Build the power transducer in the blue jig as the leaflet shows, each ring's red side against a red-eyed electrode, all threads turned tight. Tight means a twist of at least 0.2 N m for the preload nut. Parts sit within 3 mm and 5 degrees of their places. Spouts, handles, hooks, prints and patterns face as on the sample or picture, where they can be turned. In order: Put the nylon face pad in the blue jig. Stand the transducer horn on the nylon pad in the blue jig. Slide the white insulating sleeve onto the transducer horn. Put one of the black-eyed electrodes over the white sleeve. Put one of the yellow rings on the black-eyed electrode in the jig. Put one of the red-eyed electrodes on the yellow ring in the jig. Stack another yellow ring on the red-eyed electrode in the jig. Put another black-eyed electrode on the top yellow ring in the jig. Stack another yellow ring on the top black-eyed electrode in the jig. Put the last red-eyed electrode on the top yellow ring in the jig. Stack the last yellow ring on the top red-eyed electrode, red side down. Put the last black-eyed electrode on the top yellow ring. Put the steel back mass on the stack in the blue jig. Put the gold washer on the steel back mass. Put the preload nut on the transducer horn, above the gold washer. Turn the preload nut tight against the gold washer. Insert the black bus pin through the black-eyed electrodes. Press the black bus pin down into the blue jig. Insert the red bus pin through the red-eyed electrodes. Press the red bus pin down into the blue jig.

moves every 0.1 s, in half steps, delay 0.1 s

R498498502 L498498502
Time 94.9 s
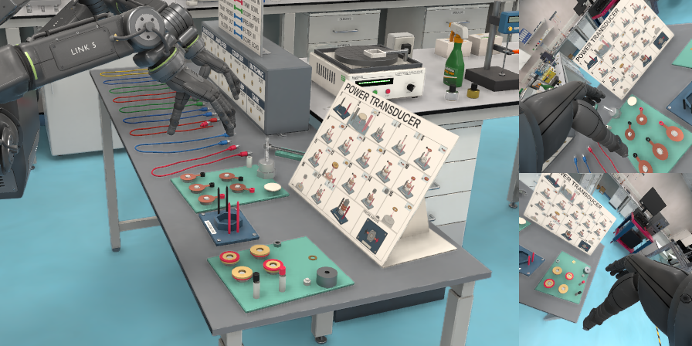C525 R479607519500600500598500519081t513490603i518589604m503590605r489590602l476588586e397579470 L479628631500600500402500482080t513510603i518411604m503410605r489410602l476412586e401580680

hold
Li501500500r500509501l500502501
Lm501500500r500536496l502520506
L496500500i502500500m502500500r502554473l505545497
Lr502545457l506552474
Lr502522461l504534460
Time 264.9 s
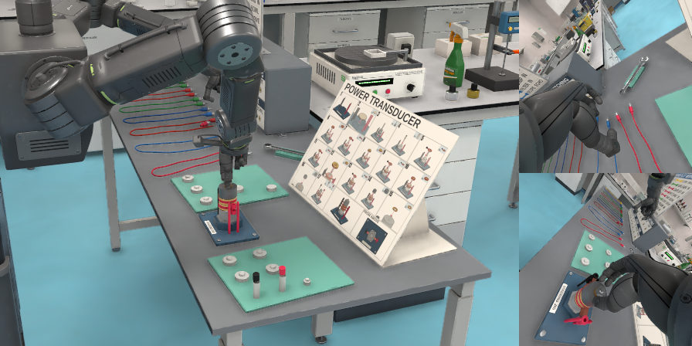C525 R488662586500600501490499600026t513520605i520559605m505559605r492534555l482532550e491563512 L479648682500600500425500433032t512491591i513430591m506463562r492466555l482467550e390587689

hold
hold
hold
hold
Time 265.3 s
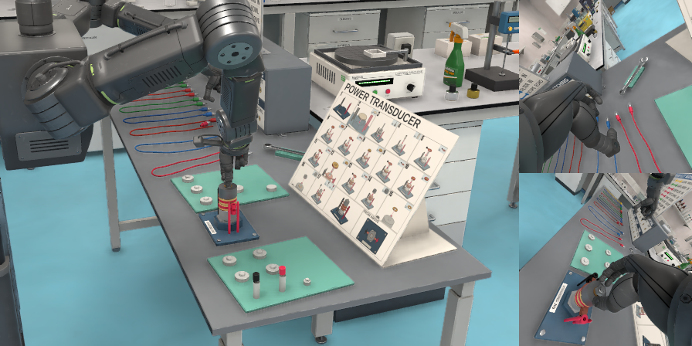C525 R488662585500600502490498600026t513520605i520559605m505559605r492534555l482532550e491563512 L479647682500600500425500433032t512491591i513430591m506463562r492466555l482467550e390587688

hold
R495502497
hold
hold
hold
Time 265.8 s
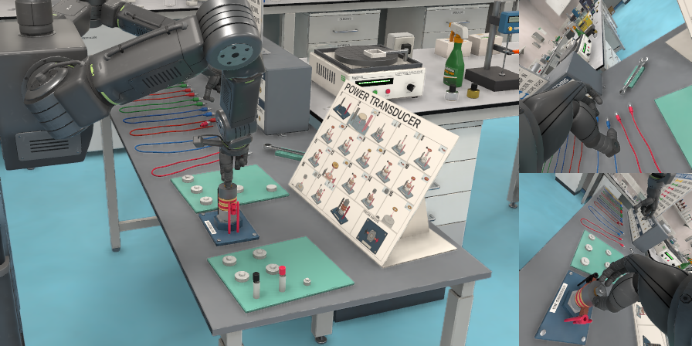C525 R487662585500600501490499600026t513520605i520559605m505559605r492534555l482532550e491564512 L479647682500600500425500433032t512491591i513430591m506463562r492466555l482467550e390587689

hold
R498500498500492498500e511526478
R496500499500484498500e519556457
R496500499500468500500e527602426
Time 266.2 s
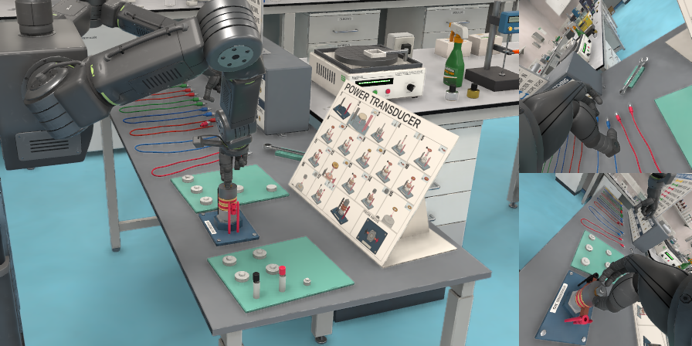C525 R488662586500600501489499599026t513520605i520559605m505559605r492534555l482532550e492566509 L479647682500600500425500433032t512491591i513430591m506463562r492466555l482467550e390586689

R496500497500440500500
R497500493500412502500
R500498492502392502500e516632479
R500496492503382505500e513600519
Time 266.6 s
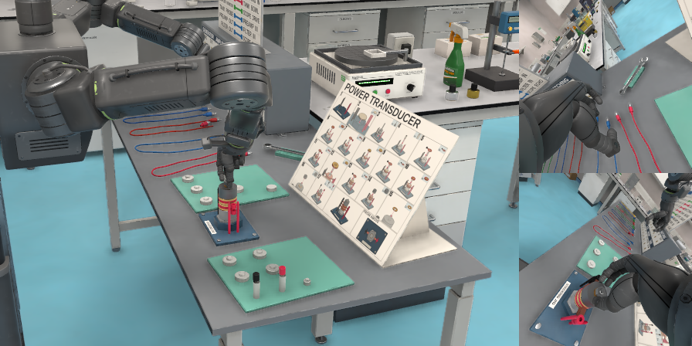C525 R487663586501600500466500594026t513520605i520559605m505559605r492534555l482532550e495582500 L479647682500600500425500433032t512491591i513430591m506463562r492466555l482467550e390586689

R497496495504378503500e511566555
R496496499504378503500e510540582
R496498499502378502500
R498496500502388502500e504500601
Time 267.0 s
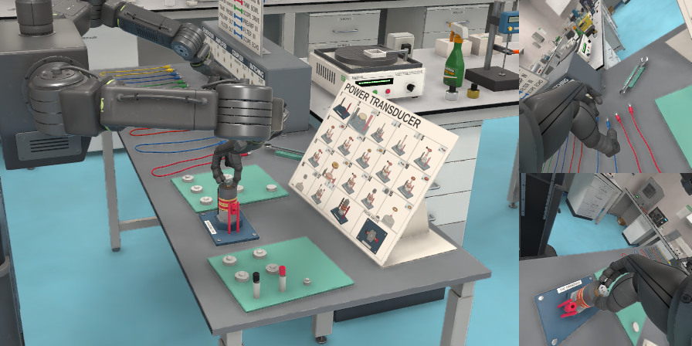C525 R488662585499600501417499556026t513520605i520559605m505559605r492534555l482532550e497595505 L479648682500600500425500433032t512491591i513430591m506463562r492466555l482467550e390587689

R498498498500412500500e499484587
R498498498500440500500e497472567
R498498498500466498500
hold
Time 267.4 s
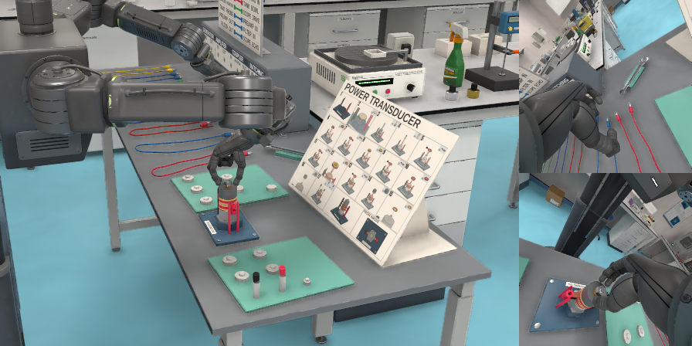C525 R487662585497600501400497505026t513520605i520559605m505559605r492534555l482532550e497593520 L479648682500600500425500433032t512491591i513430591m506463562r492466555l482467550e390586689

hold
hold
hold
hold
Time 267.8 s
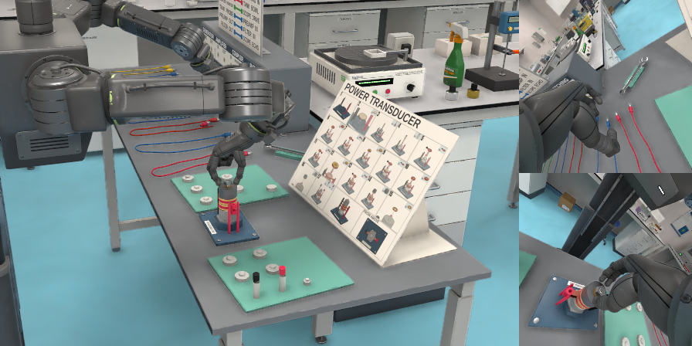C525 R487662585498600501400498501026t513520605i520559605m505559605r492534555l482532550e497592521 L479648682500600500425500433032t512491591i513430591m506463562r492466555l482467550e390586689

hold
hold
R501498496
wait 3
R498500498t500503500i500498500m500498500
Rt500506500i500494500m500494500
